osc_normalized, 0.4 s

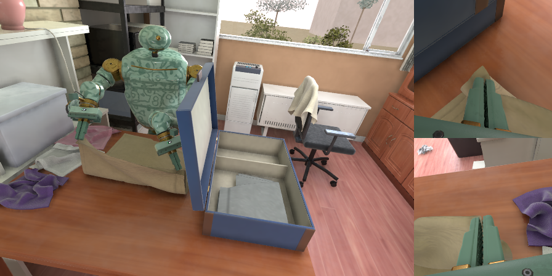R 654 -217 224, 78 -4 -62, -5 -100 1, 3. L 702 172 128, 55 42 -72, 45 -88 -17, 1. Base. Camera 1408 205 709, -85 9 -52, 5 99 9

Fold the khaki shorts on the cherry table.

[-0.002, 0.001, 0.002, 0.000, 0.000, 0.000, 1.00, 0.000, 0.000, 0.000, 0.000, 0.000, 0.000, 0.97, -0.576, 0.362, -0.106]
